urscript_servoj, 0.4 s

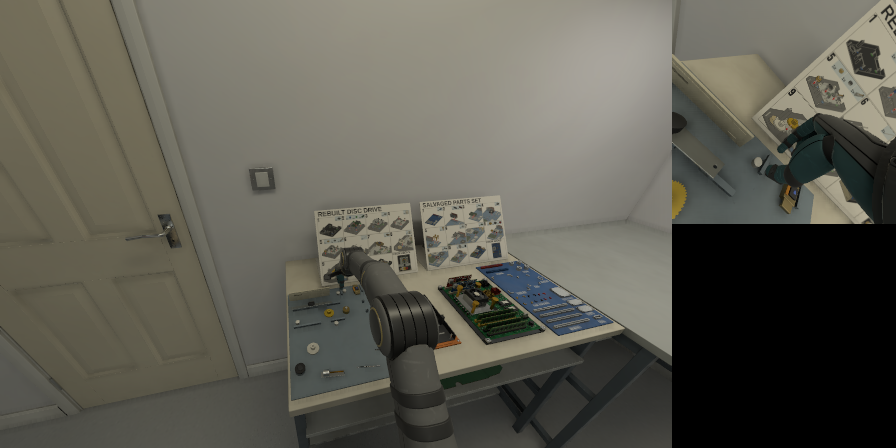R joints 2 38 1 75 2 30 -4, 653 9 54, 0 0 -100, 100 3 0, 11, tips 12 22 105, 13 56 105, 5 37 63. Torso joints 427. Base. Camera 30 142 629, 87 -16 -46, -18 -98 0
servoj([0.0281, 0.6697, 0.0213, 1.3029, 0.0279, 0.5276, -0.0688])
rq_move(219)
set_thumb([0.012, 0.022, 0.105])
set_index([0.013, 0.056, 0.105])
set_middle([0.005, 0.037, 0.063])
set_torso([0.427])
set_base([0.000, 0.000, 0.0000])

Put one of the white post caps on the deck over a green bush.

servoj([0.0206, 0.6852, 0.0185, 1.3181, 0.0271, 0.4969, -0.0603])
rq_move(218)
set_thumb([0.013, 0.023, 0.105])
set_middle([0.005, 0.037, 0.062])
